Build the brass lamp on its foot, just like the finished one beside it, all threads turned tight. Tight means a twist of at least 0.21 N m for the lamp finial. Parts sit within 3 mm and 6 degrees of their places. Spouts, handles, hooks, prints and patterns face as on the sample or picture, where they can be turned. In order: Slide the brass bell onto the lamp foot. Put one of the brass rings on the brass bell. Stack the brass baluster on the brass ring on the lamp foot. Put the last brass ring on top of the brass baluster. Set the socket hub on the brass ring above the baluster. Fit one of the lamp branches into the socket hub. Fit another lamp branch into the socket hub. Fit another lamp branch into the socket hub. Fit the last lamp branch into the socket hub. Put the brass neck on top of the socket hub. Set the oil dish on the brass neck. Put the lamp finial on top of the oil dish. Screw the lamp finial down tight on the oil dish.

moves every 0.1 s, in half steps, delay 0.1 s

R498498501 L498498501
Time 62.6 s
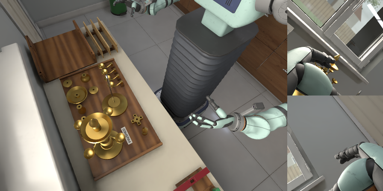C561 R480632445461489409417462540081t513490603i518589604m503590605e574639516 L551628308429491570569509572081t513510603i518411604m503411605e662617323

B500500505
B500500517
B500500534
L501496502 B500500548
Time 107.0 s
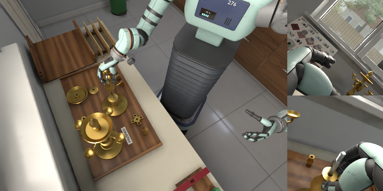C561 R466655349501593464401496487015t513524604i518552605m503551605e500659425 L599646301408491538537509592081t513510603i518411604m503411605e698623348

R499566503e496510540
R499546503
R499528503
R502516503
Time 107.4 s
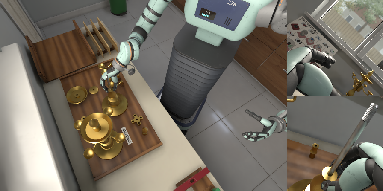C561 R466669349501593464401496486015t513524604i518552605m503551605e499662435 L599646301408491538537509592081t513510603i518411604m503411605e698623348

hold
hold
R499494503
hold
hold
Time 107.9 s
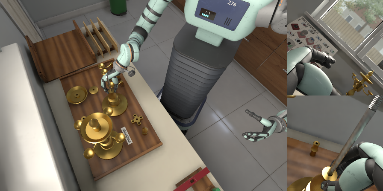C561 R466670349501593464401496486015t514524604i518552605m503551605e499662436 L599646301408491538537509592081t513510603i518411604m503411605e698623348

hold
R501494502
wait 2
R501496502t501511497i499492497m500497499
Rt500504499i500497499m500499499
Rt500499500i500501500m500501500
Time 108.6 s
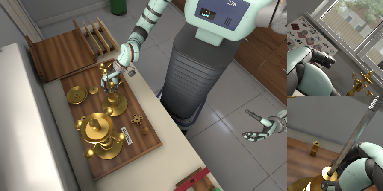C561 R466670349501593464401496486015t513524604i518553605m503551605e499662435 L599646301408491538537509592081t513510603i518411604m503411605e698623348

Rt500499500i500501500m500502500
Rt501498500i500502500m500503500
R499496503t501498500i500501500m500503500
Rt501494500i500505500m500507500
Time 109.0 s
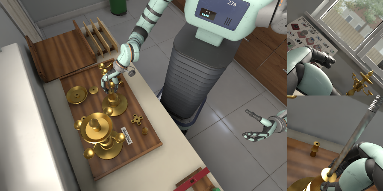C561 R466670349501593464401496486020t513522604i518556606m503553605e499662435 L599646301408491538537509592081t513510603i518411604m503411605e698623348

Rt500493500i500508499m500509500
Rt499496500
Ri500503500
hold
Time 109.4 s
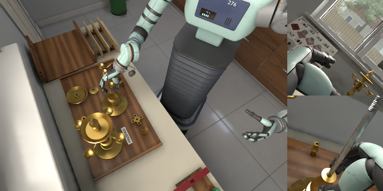C561 R466670349501593464401496486034t513516604i518563605m503562605e499662435 L599646301408491538537509592081t513510603i518411604m503411605e698623348

hold
R499494505
R500488512
R500484519
R498478524
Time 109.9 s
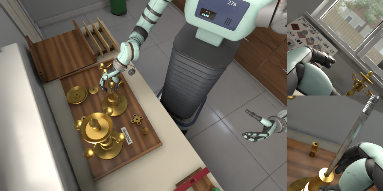C561 R466669350501593464401496486034t513516604i518563605m503562605e499662436 L599646301408491538537509592081t513510603i518411604m503411605e698623348

R499476526
R500480523
R500486516
R498492508
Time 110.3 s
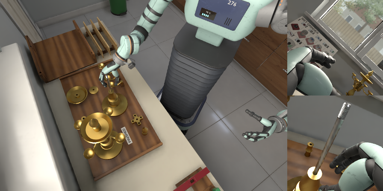C561 R466665355501593464401496486034t513516604i518563605m503562605e500663438 L599646301408491538537509592081t513510603i518411604m503411605e698623348

R498496504
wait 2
Rt500499500i500501500
Rt500494501i499508501m500493497
Rt500484501i497517501m501481483
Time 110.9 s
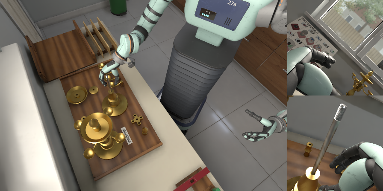C561 R466664356501593464401496486035t513515605i518565606m503561605e500663438 L599646301408491538537509592081t513510603i518411604m503411605e698623348

Rt500478499i496522499m502476467
Rt500479498i496518497m502483463
hold
Rm500499490
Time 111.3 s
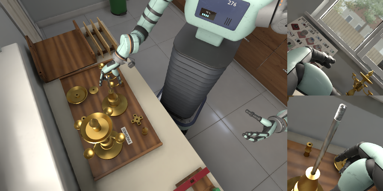C561 R466664355501593464401496486058t513491604i513587604m505537566e500663438 L599646301408491538537509592081t513510603i518411604m503411605e698623348

Rm500499496
hold
hold
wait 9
R496490516498504501500t500501500i500497501
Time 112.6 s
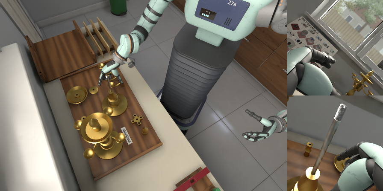C561 R466664355501593464401496486060t513489603i513589604m505536562e500663438 L599646301408491538537509592081t513510603i518411604m503411605e698623348

R487486533499510498500t500506501i500490498e499502514
R471498548499518498500t500509500
R453516554499526498500t500508498i500492495
R446532546499532498500t500507495i500496495
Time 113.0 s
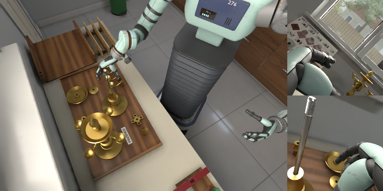C561 R460665364497593463400497499047t513498604i513578602m505536562e501664443 L599646301408491538537509592081t513510603i518411604m503411605e698623348

R443546537499534498500t500505495
R445554526499534498500t500504499i500498499e498500508
R451558520500536500500t498500499i499500500e497498499
R453562514500536500500t499501498e499500491
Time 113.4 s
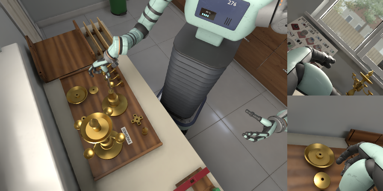C561 R448677370489593464403498526040t513503600i513575599m505536562e501664445 L599646301408491538537509592081t513510603i518411604m503411605e698623347

R454566509499534498500t500500498i500501500e499498482
R458574504499534498500t501500498e499496475
R465576500497532499500e499494471
R477566497498522501500
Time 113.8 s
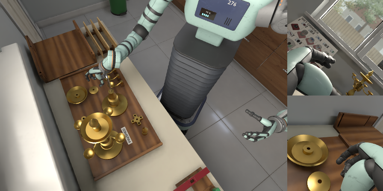C561 R439691371482593467412500547040t513503598i513575599m505536562e501664441 L599646301408491538537509592081t513510603i518411604m503411605e698623348

R488548496500510500500
R496524498500504500500
R500504500
hold
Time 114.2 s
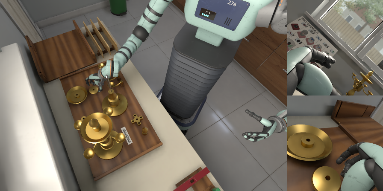C561 R436700371480593469416500554040t513503597i513576599m505536562e501663438 L599646301408491538537509592081t513510603i518411604m503411605e698623348

hold
R497506499
R496516498
R499516498
R499512498
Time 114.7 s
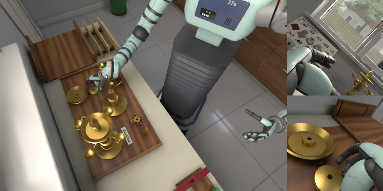C561 R436703370479593468416500554040t513503597i513576599m505536562e501663437 L599646301408491538537509592081t513510603i518411604m503411605e698623348

hold
hold
R499498503
hold
Rt500503497i500497497
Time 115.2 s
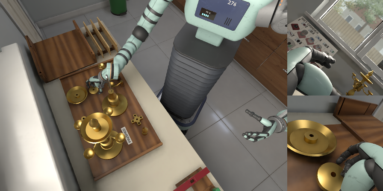C561 R436704370479593468416500554040t513503597i513575599m505536562e500663437 L599646301408491538537509592081t513510603i518411604m503411605e698623348

R501500502t500505494i500495494
R501504502t500505495
R499504503t500504496i500496496
R499502503t500506498i500496498
R501502502i500501501
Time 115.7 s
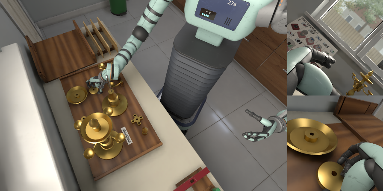C561 R436705370480593468416500554032t513508592i513570593m505536562e501663437 L599646301408491538537509592081t513510603i518411604m503411605e698623348

Rt500502500i500498500
Rt500502500i500495499m500500498
Rt500502500i500493498
Rt500504499m500500498
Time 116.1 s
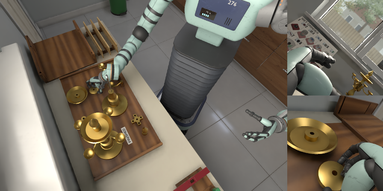C561 R436705370479593468416500554030t513510591i513569592m505536561e501663436 L599646301408491538537509592081t513510603i518411604m503411605e698623348

Rm500500498
R499500503
Rm500500498
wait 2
R499484503
R499464503500498500500
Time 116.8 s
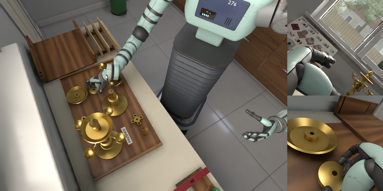C561 R436705370479593468416500554028t514512591i513568591m505536558e501663437 L599646301408491538537509592081t513510603i518411604m503411605e698623347

R504438502502492499500e492498507
R508414502502486499500t499504499i501494498e491496508
R511396503503482498500e494496501
R517390501503480498500t500506499i501492498m500501498e493496492
